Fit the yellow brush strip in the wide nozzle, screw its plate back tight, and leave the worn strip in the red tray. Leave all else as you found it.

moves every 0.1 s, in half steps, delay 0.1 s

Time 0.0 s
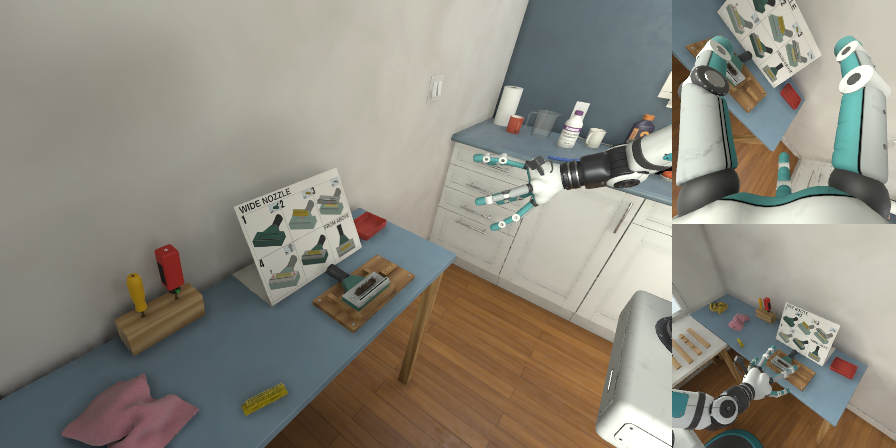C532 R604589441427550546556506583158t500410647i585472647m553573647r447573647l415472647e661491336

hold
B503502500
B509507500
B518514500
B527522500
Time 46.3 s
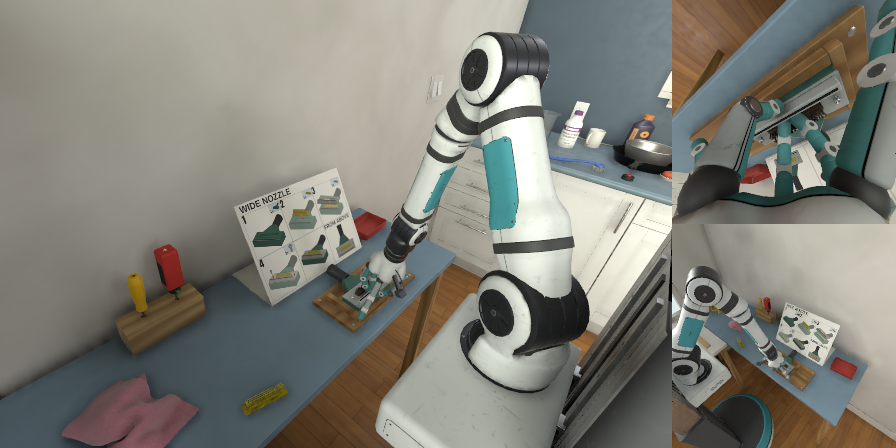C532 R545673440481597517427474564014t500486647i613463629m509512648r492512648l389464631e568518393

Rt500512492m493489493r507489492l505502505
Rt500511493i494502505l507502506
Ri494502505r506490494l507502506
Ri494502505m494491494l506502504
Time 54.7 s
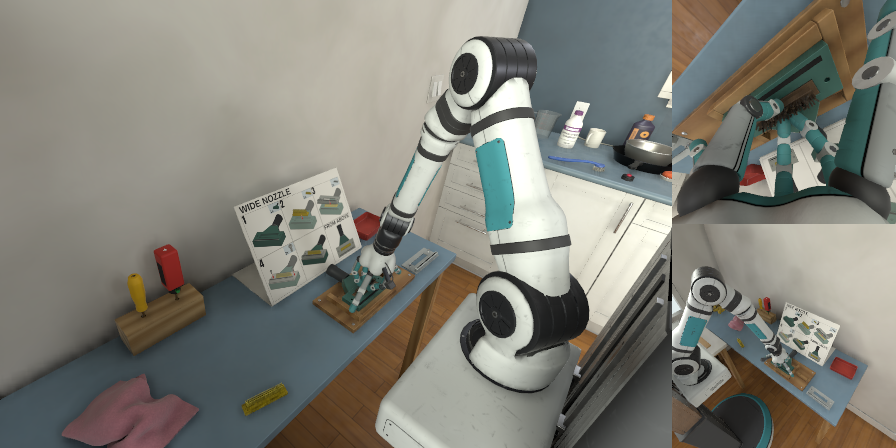C532 R539673445483597515427478564014t500485647i613464629m508512647r491512647l388464630e564520394

Rt500511494i496501503m497495496r503495496l503501502
Rt500514493i493502506m496493495r505492495l506502505
R501484498t500512494l506502505
R502466501i494502505l504501503
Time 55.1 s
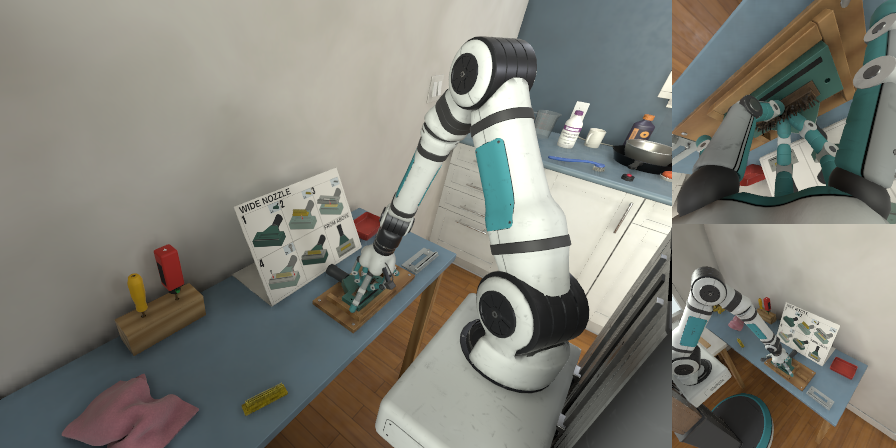C532 R539673445483598515427478564010t500487646i608465633m507511646r492511646l395466636e564520394

R504440500500502500500t500510494i494502505l503501502
R514424500501506498500i494502505
R548432507500516496500i494502504
R582452517501526491500
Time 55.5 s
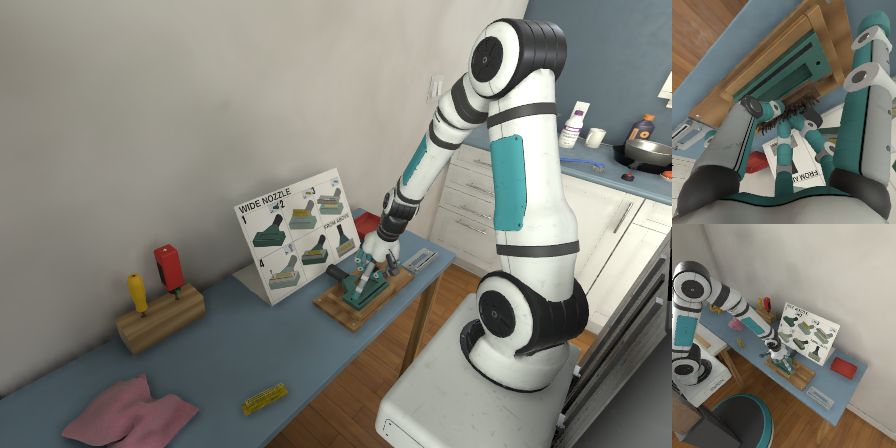C532 R541660445484597516429478566010t500487646i602467638m507511646r493511646l403468642e568513385

R601472527502532489500
R603482540504534491500i496501502r503493496l497499498
R586494563506532494500i495501503
R563500586508530498500
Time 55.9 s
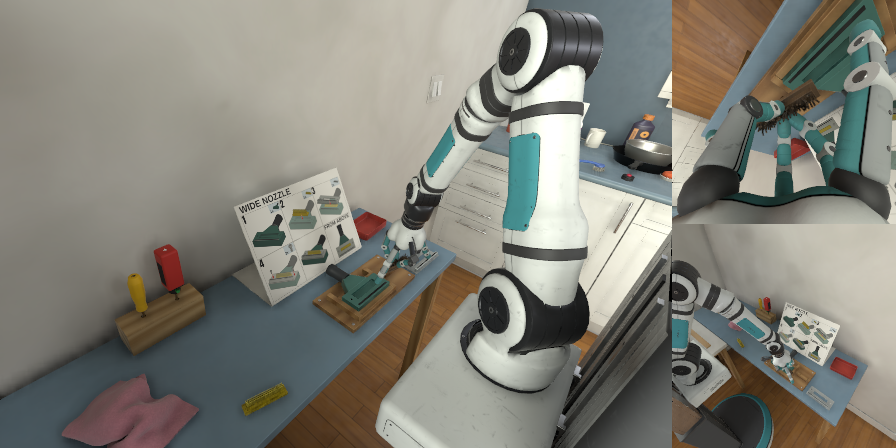C532 R562654452494598520444480581010t500487646i597469641m507511646r492511646l403468642e575510381

R538506603509524501500i496501502m497493496
R517508611506518502500
R494510613505510503500
R479510610502504504500t500511494i498501501
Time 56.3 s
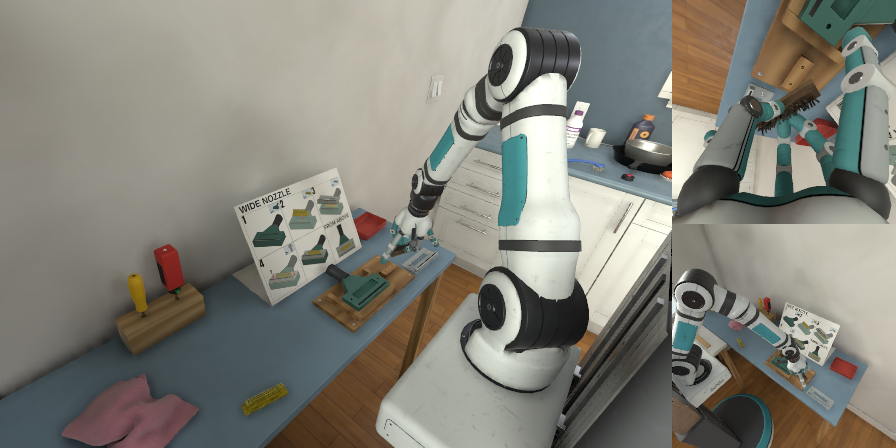C532 R568655475497597525458476588010t500487646i592470644m507511645r492511645l402468641e577516391

R470510609502502504500
R468508608502500504500
R467508607502500504500
R467508607501500506500
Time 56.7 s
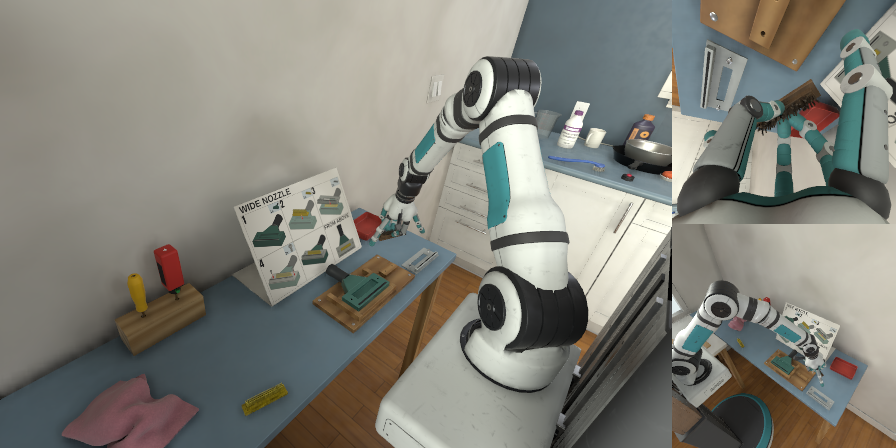C532 R562658498494597526460474588010t500487646i591470645m507511645r492511645l402468641e575527406

R467508607
R469508606502502504500
R471508600502502504500i499500500m498493497r502493497
R471506596501500506500
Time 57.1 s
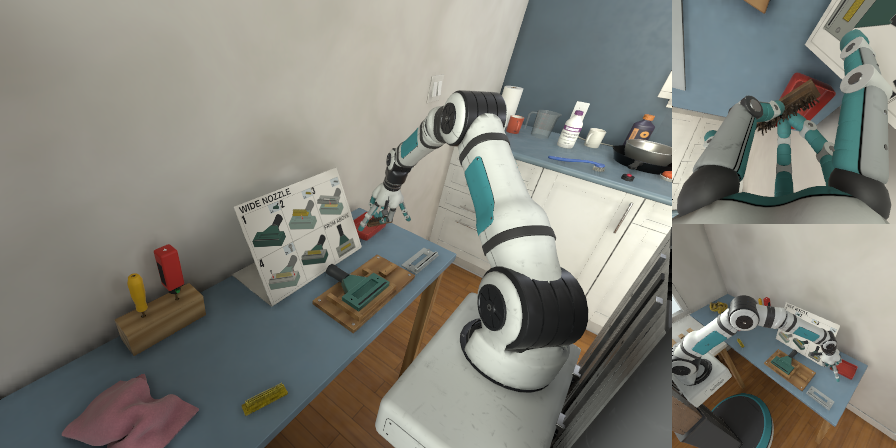C532 R555660522492596525461474588010t500487646i590471645m507511645r492511645l402468641e572543418

R475512586
R480522575502500504500
R484532554
R490540534
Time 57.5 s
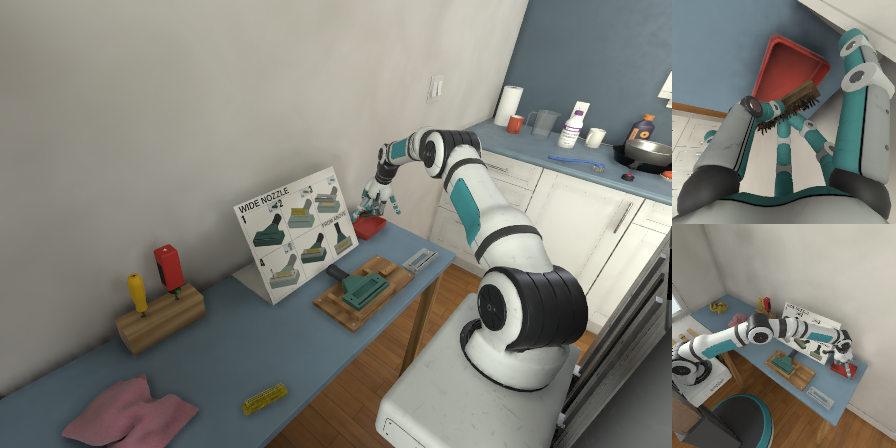C532 R550664539489596525462473588010t500487646i590470645m507510646r492510646l402468641e570565428

R495530516
R500512504
hold
R502498497
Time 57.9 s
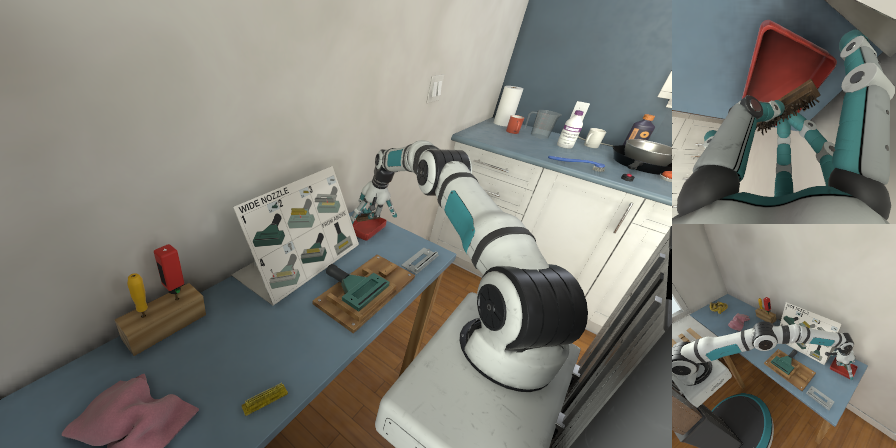C532 R548670543489596525462472588010t500487646i590470645m507510646r492510646l402468641e570577431

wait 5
R499496497
hold
hold
R500496496500502500500
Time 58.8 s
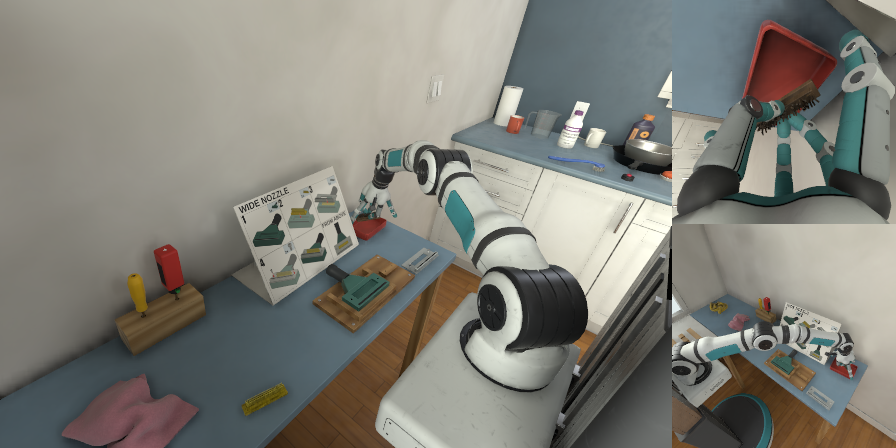C532 R549670543489596526462472588010t500487646i590470645m507510646r492510646l402468641e570576431

R500500496500510500500
R501506498500520500500
R500512500500522500500m498493496r501493497
R500518500500518500500
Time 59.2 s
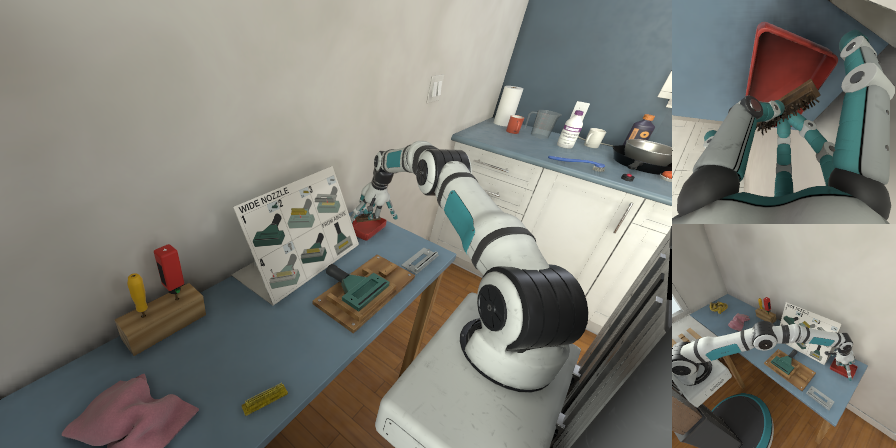C532 R549671543491596526471472592010t500487646i590470645m507510646r492510646l402468641e569576431

R499524497
R499526497t500509495m499495497r501495497l499500499
R499526497t500503498m500498499r500498499l499500500
R500526496t500499500m500501500r500501500
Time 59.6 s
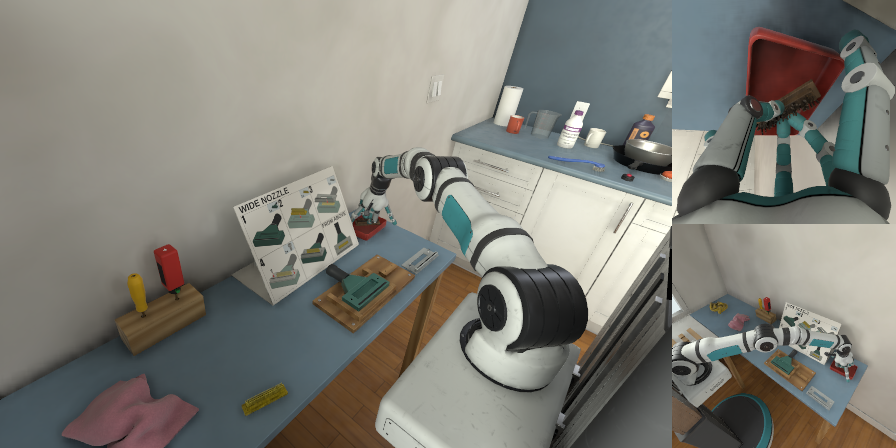C532 R549677543493596526476473593010t500487646i590470645m507511645r492510646l403468642e568581431

hold
R501502498m501501500r499501500
Rt500500499m501501500r499501500l501500501
R499498497500502500500t500497499m503502500r497503500l500500501
